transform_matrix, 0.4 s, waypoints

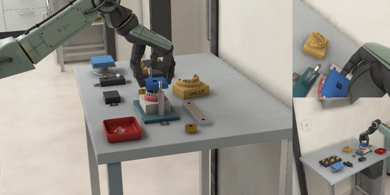R 749 22 93, 1 0 -100, 99 -15 1, 33, tips 19 21 149, 19 92 150, 8 54 76, -13 52 67. Camera 297 -1141 495, 32 88 -34, 93 -36 -4
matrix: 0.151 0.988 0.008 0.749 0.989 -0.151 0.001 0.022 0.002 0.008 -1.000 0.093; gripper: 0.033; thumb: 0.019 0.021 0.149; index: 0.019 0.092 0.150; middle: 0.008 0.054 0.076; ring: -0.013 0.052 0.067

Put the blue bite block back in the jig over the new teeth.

matrix: 0.160 0.987 -0.002 0.748 0.987 -0.160 -0.002 0.022 -0.003 -0.002 -1.000 0.084; gripper: 0.018; thumb: 0.021 0.042 0.145; index: 0.022 0.072 0.146; middle: 0.008 0.053 0.077
